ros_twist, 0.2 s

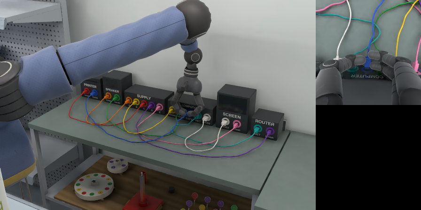R 851 -254 49, -16 1 -99, -22 97 4, 6, tips 0 -18 159, 15 8 161, -15 15 160. Base. Camera -395 -1181 824, 68 60 -42, 65 -76 -2

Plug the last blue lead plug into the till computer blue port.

twist: {linear: {x: 0.012, y: 0.003, z: -0.017}, angular: {x: 0.00, y: 0.00, z: 0.00}}
gripper: {position: 0.000}
thumb: {thumb_x: 0.000, thumb_y: 0.000, thumb_z: 0.000}
index: {index_x: 0.000, index_y: 0.000, index_z: 0.000}
middle: {middle_x: 0.000, middle_y: 0.000, middle_z: 0.000}
cmd_vel: {linear: {x: 0.000, y: 0.000}, angular: {z: 0.00}}
